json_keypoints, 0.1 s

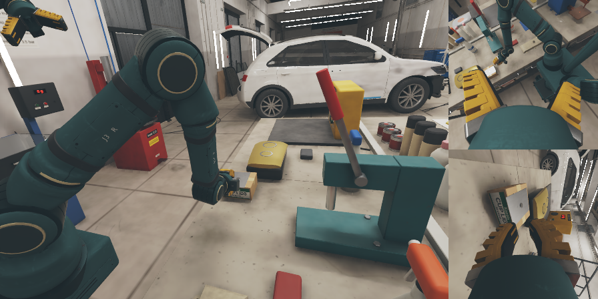R 507 -400 1003, 91 2 -42, 42 1 91, 21. L 354 43 1516, -28 -72 -63, -80 54 -26, 87. Camera -116 -640 1405, 86 34 -39, 32 -94 -10
{"right": {"points": [398.1, -402.8, 1053.0, 498.6, -400.3, 984.3, 515.6, -399.8, 1021.2]}, "left": {"points": [388.3, 130.0, 1591.2, 311.7, 72.0, 1501.6, 397.1, 14.2, 1529.8]}}

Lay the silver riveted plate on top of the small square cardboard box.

{"right": {"points": [393.9, -403.3, 1085.4, 486.0, -401.0, 998.6, 519.8, -399.9, 1072.0]}, "left": {"points": [388.2, 129.7, 1591.2, 311.6, 71.8, 1501.6, 397.1, 13.9, 1529.8]}}
